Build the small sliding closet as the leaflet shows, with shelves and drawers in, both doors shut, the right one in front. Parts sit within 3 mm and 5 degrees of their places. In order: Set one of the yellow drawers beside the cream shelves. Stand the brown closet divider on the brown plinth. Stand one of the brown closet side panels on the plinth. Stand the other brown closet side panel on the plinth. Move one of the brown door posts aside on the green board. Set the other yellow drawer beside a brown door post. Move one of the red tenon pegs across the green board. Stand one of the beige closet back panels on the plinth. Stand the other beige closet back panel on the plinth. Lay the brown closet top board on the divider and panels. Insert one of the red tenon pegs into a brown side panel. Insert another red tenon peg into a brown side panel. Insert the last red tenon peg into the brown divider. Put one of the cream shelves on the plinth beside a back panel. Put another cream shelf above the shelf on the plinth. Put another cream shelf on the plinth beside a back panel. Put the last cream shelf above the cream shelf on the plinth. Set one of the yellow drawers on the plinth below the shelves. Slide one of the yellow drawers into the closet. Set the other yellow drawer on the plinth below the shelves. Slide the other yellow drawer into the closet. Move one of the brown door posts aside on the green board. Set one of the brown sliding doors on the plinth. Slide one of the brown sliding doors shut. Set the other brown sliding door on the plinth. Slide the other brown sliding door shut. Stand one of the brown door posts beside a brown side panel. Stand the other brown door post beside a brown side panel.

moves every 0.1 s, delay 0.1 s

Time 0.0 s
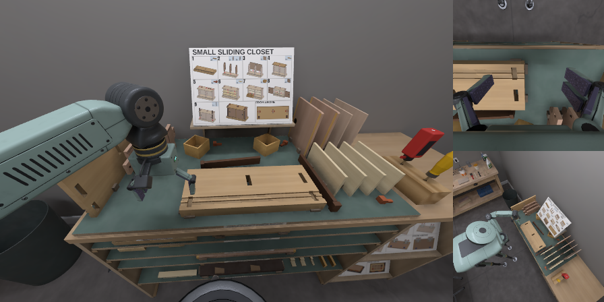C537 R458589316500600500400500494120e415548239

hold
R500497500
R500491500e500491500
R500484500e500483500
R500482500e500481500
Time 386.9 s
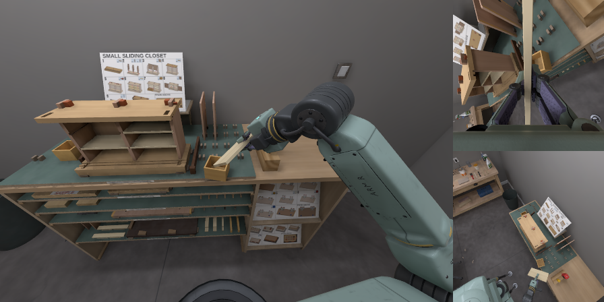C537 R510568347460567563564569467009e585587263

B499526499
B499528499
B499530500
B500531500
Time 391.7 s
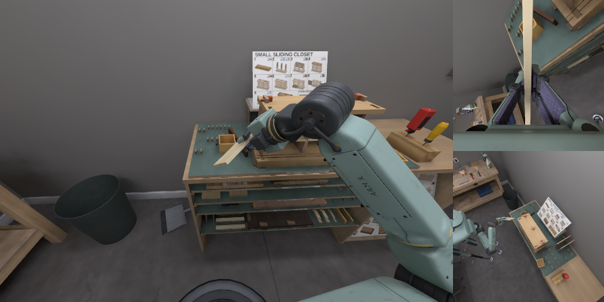C537 R510568347461567563564569467009e586587263

B500521500
B500519500
B500516500
B500514500
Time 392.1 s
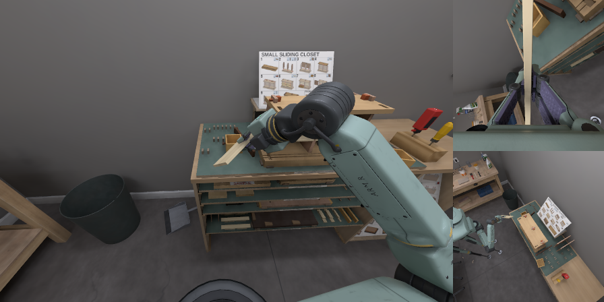C537 R510568347461567563564569467009e586587263

B500513500
B500511500
B500508500
B500506500
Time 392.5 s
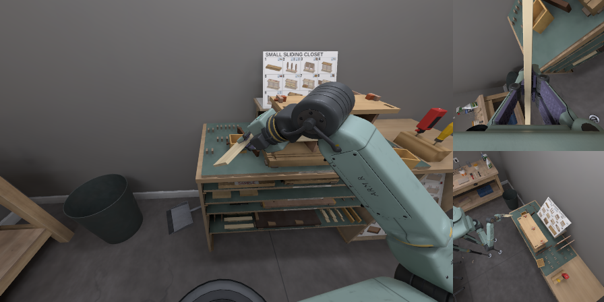C537 R510568347461567563564569467009e586587263

B499504500
hold
hold
hold
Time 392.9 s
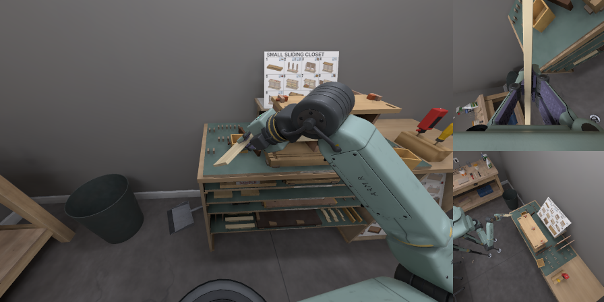C537 R510568347461567563564569467009e585587263

hold
hold
hold
R505502502501502502500
R512504504503504503500
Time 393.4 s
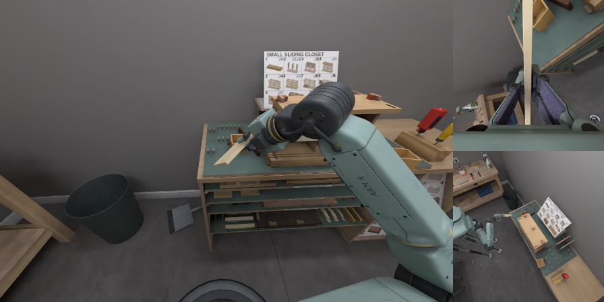C537 R511569347461566564563570467009e586588262

R523508507505507506500
R532511510507509509500
R538513511509511511500
R542513512510512511500
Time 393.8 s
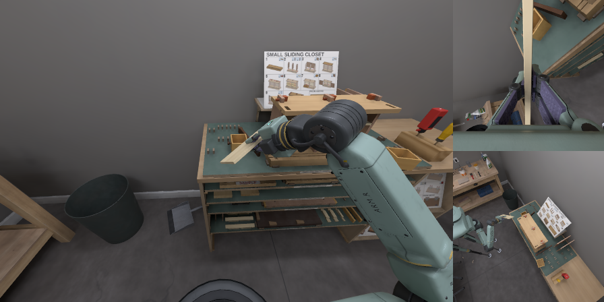C537 R521572351461557572553578467009e585603254

R544512512510513510500
R547511512510513510500
R550510511511512510500
R551508512511512510500
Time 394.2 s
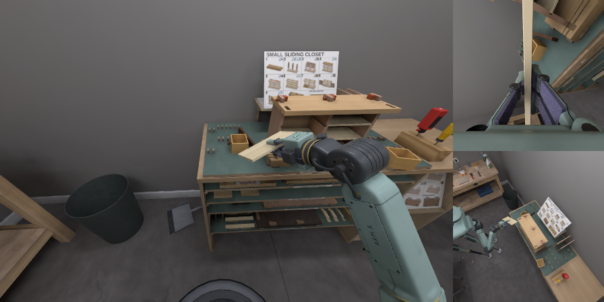C537 R540577356468540586534590471009e579623245

R551507515511512510500
R548505518512511510500
R548504522513512510500
R546503525512512509500
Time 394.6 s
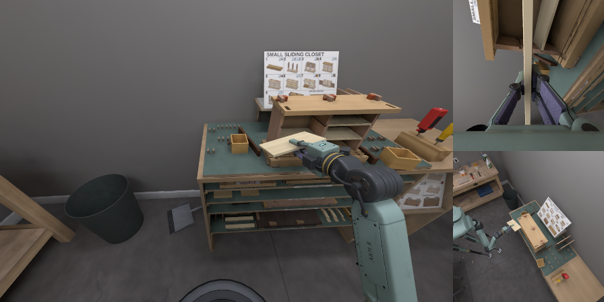C537 R562580363478520596516597483009e571637245

R544502525512511509500
R540501524511510508500
R527501519508507506500
R514500515505504503500
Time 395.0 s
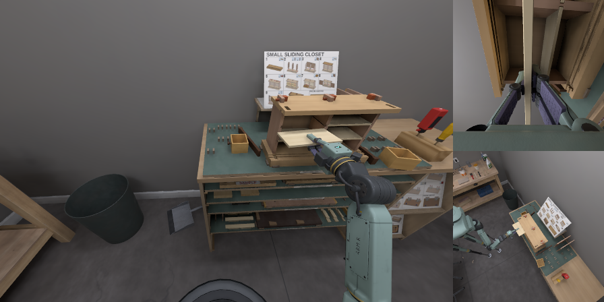C537 R580581374492502600501600498009e566643250

R505499509
R500498505
R500499502
R500499501
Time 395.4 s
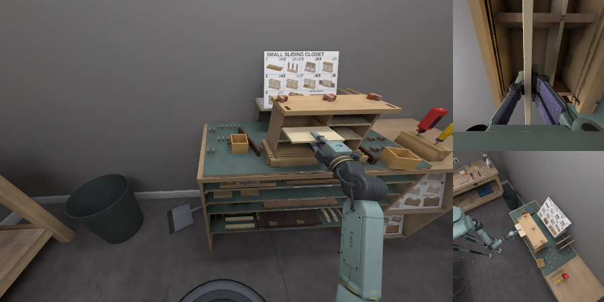C537 R581581377494500600500600500009e566643252

hold
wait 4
R500500501
hold
R500500503500501501500
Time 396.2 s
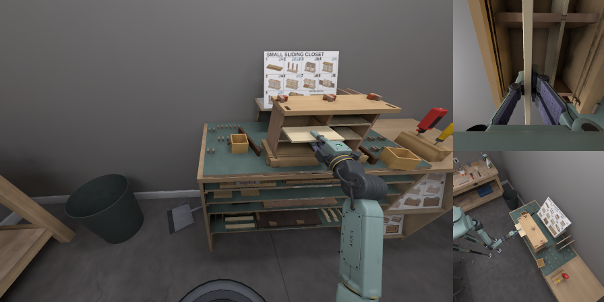C537 R581581377494500600500600500009e566643252

R500500505
R500500506
R500500506501500500500
R499500505
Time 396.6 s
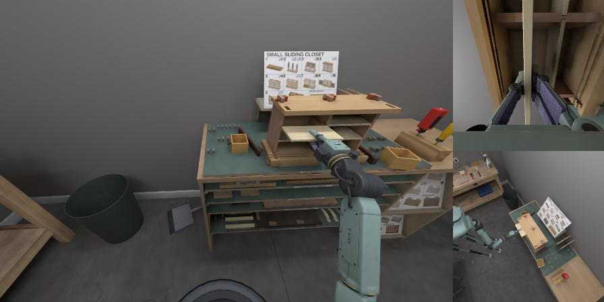C537 R582581379495500600499600500009e566642254

R499500505
R500500505
R500500505
hold
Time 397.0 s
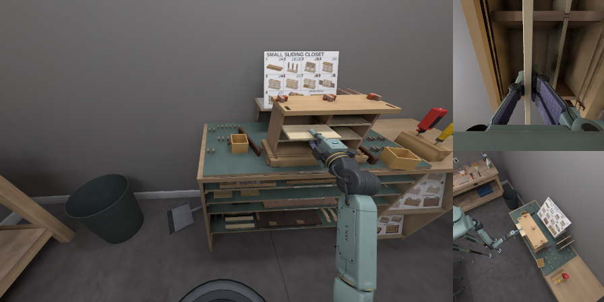C537 R581581381495499600500600501009e566642255

R500500501
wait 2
R500500501
R500500505
R499500512
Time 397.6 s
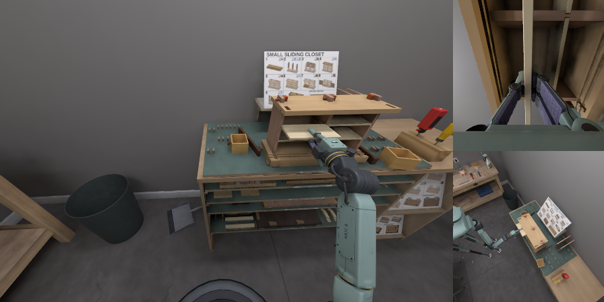C537 R581581382495499600500600501009e566642256

R499500522
R498500530
R498500535
R498500535
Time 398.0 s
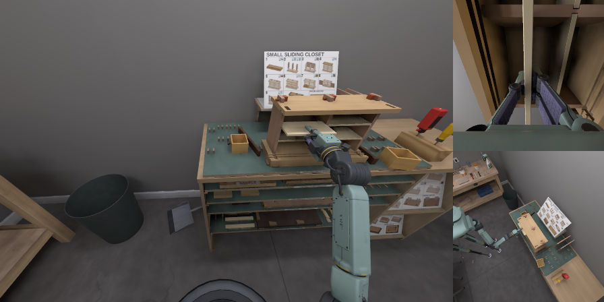C537 R581581394494499600500600501009e568638264

R498500530
R498500524
R499500516
R500500510
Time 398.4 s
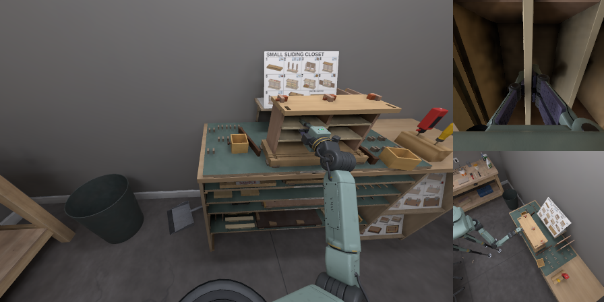C537 R580581405495499600500600501009e568635272

R500500506
hold
R500500501
hold
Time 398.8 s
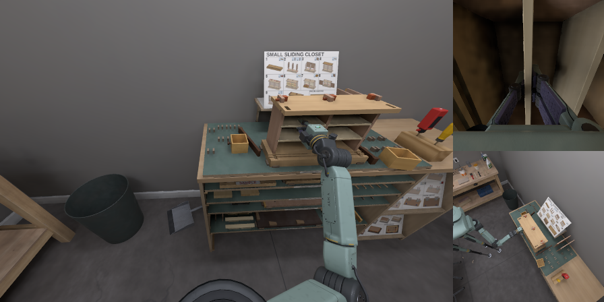C537 R580581406495499600500600501009e568634273

hold
R500500500500500500518
hold
hold
hold
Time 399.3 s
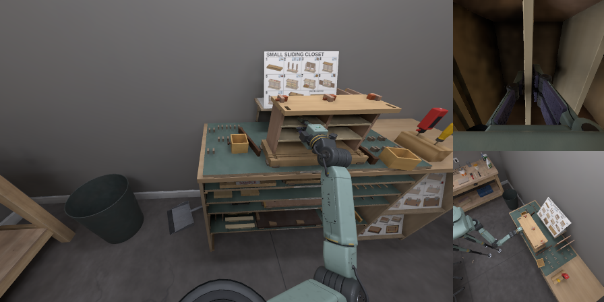C537 R580581406495499600500600501026e568634273

hold
hold
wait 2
R500501494
R501501486
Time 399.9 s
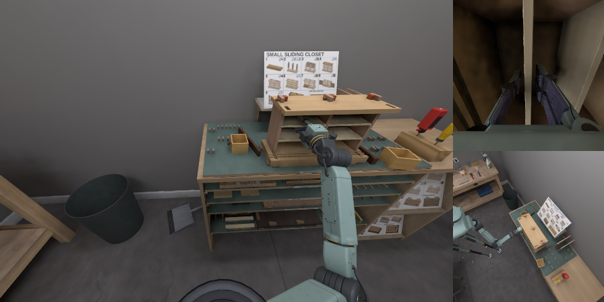C537 R580581406495499600500600501027e568634272

R501500474499499500500
R499501465498499499540
R494507461495499498540
R487512462491499497540e501507472
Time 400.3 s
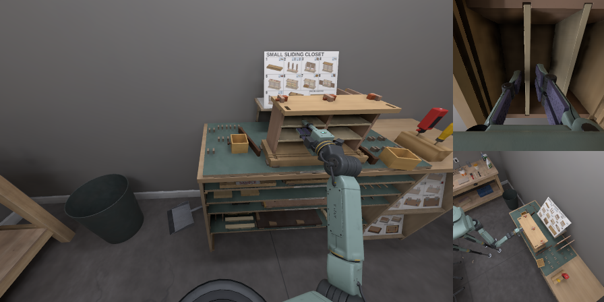C537 R579583390494504600501600496027e567639263

R480518465486499495540
R475522467483498494540
R472523470481498494540
R471521472481498493540
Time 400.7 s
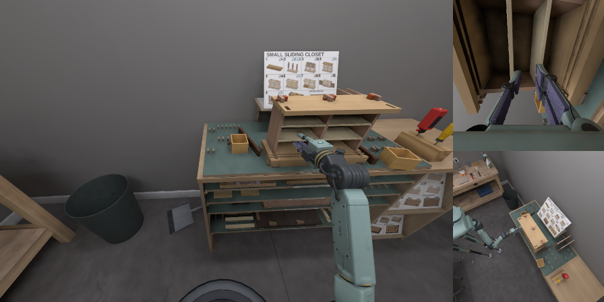C537 R568592376494528596510596473036e569639254

R469514479482499492540
R467507488482499492540
R465497499483500491540
R462489508483501489540e525442534
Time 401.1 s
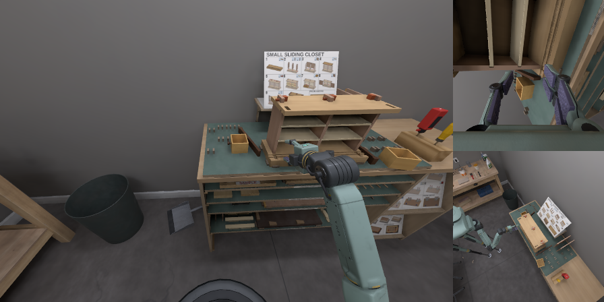C537 R554593373499551586521584451071e576627256

R462481517484501488540e519433548
R460475523485502488540e509426559
R463474528486503488536e496428563
R465473532487505488500e485427563
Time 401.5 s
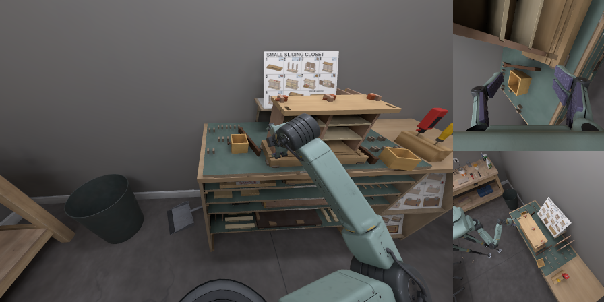C537 R540585381511566575532569435102e580598279

R469476534488507488500e475436559
R472482534489508488500e468437551
R473494532489509487500e465438541
R475506527490510487500e462442533
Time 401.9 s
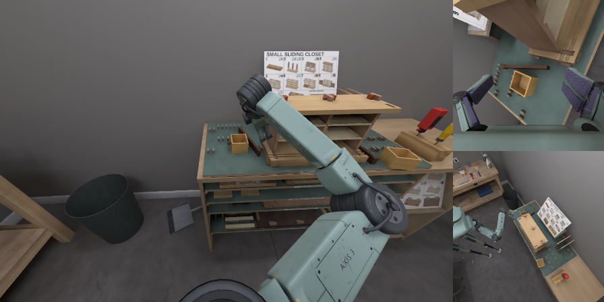C537 R527578395531574560534550420120e567570301

R477518522491510486500e460464533
R478526520491510486500e458482535
R476531520491510486500e453485535
R476530519491510487500e449488533
